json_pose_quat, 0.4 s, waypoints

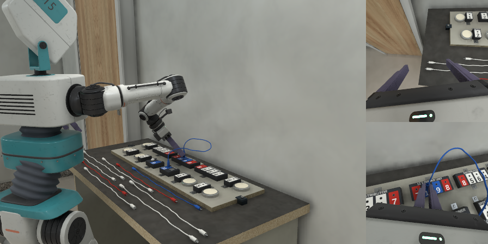R 523 -376 63, 30 -53 -80, -85 -52 3, 11. L 540 258 144, 53 -23 -82, -39 -92 0, 128. Base. Camera -960 -938 554, 92 34 -21, 34 -94 -3
{"right": {"position": [0.523, -0.376, 0.063], "rotation": [0.166, 0.828, -0.461, 0.271], "gripper": 0.011}, "left": {"position": [0.540, 0.258, 0.144], "rotation": [0.062, 0.934, -0.191, 0.294], "gripper": 0.128}, "base": [0.000, 0.000, 0.000]}

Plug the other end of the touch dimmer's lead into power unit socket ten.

{"right": {"position": [0.521, -0.373, 0.041], "rotation": [0.160, 0.832, -0.462, 0.262], "gripper": 0.000}, "left": {"position": [0.541, 0.258, 0.143], "rotation": [0.062, 0.935, -0.191, 0.294]}, "base": [0.000, 0.000, 0.001]}
